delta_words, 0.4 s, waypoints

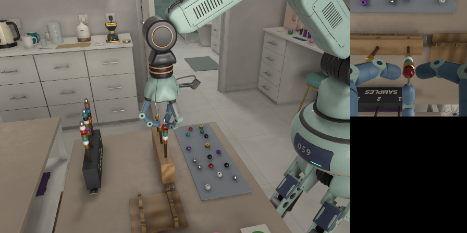R -41 383 648, 0 100 0, -31 0 -95, 23, tips 0 -20 132, 18 9 132, -17 9 132. Base. Camera 562, -1 48 88, 100 3 0

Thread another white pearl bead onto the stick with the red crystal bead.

R right 20 up 23 near 10 open 2t500499501i500501501m499501501
